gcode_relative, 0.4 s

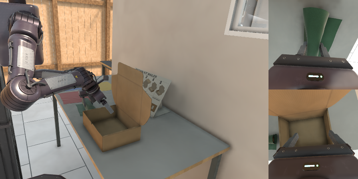R 415 -227 1005, 56 0 -83, 0 -100 0, 110. L 422 178 845, 10 0 -100, -100 -1 -10, 44. Base. Camera 73 -1120 1461, 46 82 -34, 88 -47 6

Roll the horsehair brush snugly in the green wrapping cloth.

T2 G91 G1 X-6.2 Y0.0 Z3.6 A0.0 B-8.8 C0.1 S40.2
